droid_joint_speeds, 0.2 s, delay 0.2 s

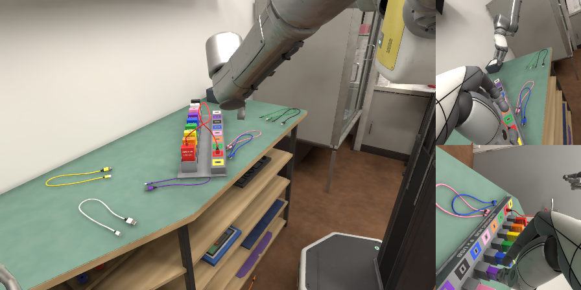R joints 59 75 -95 105 -6 11 10, 619 -238 997, 71 17 -68, -30 95 -7, 0, tips 17 39 134, 17 62 136, 7 47 80, -11 44 71. L joints 85 84 -117 115 -17 28 88, 491 218 1086, -5 -22 -97, -24 95 -20, 16, tips 16 -28 122, 17 -74 124, 7 -47 81, -11 -43 72. Torso joints 847. Base. Camera 341 917 1373, 27 -84 -48, -96 -28 -4

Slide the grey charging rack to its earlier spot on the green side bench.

[-0.16, 0.07, 0.16, -0.16, 0.20, 0.26, -0.22, 1.00, 0.000, 0.000, 0.000, 0.000, 0.000, 0.000, 0.000, 0.000, 0.000, 0.000, 0.000, 0.000, -0.02, -0.01, 0.01, -0.01, 0.01, -0.01, -0.02, 0.84, 0.000, 0.000, 0.000, 0.000, 0.000, 0.000, 0.000, 0.000, 0.000, 0.000, 0.000, 0.000, 0.007, 0.000, 0.000, 0.00]
